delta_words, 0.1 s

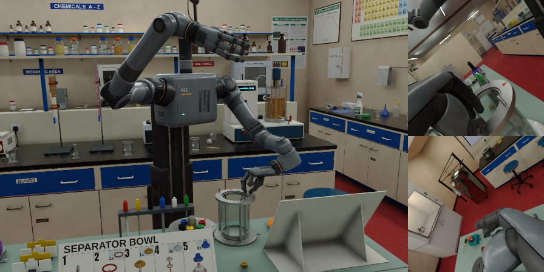R 112 -65 1155, 94 23 27, 18 35 -92, 96, tips 17 -13 122, 29 106 123, 6 107 125, -18 107 121. L 180 525 1439, -41 91 -6, 90 41 10, 8, tips 17 -36 121, 25 -59 124, 6 -60 124, -14 -43 56. Base. Camera 730, 0 20 98, 100 2 0

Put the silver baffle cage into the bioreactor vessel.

R right 1 L right 1 open 5t500506502i500501500m500500500r500500500 B500500500
